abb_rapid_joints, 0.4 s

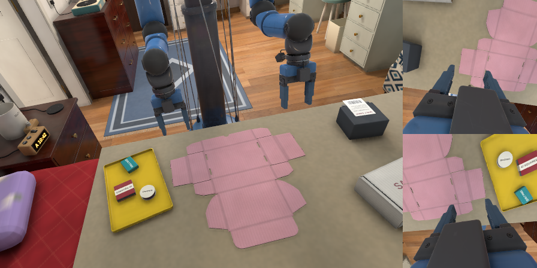R joints -3 16 86 2 -90 1, 579 -183 189, 21 5 -98, 4 -100 -5, 70. L joints 1 16 90 3 -90 3, 594 214 213, 27 -4 -96, 6 -100 6, 70. Torso joints 765. Base. Camera 1227 -103 716, -75 0 -66, 12 98 -14
T_ROB_R: MoveAbsJ [-2.6,16.0,86.3,2.5,-90.3,0.8], vmax, fine, tool0;
T_ROB_R: g_MoveTo 70.0;
T_ROB_L: MoveAbsJ [0.9,16.2,89.7,2.5,-90.0,3.1], vmax, fine, tool0;
T_ROB_L: g_MoveTo 70.0;
Set_torso [765.0];
Set_base [0.0,0.0,0.0];

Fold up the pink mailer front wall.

T_ROB_R: MoveAbsJ [0.9,20.0,84.2,4.0,-88.2,-3.3], vmax, fine, tool0;
T_ROB_L: MoveAbsJ [1.0,16.0,90.0,2.6,-89.9,3.1], vmax, fine, tool0;
Set_base [-0.1,0.0,0.0];
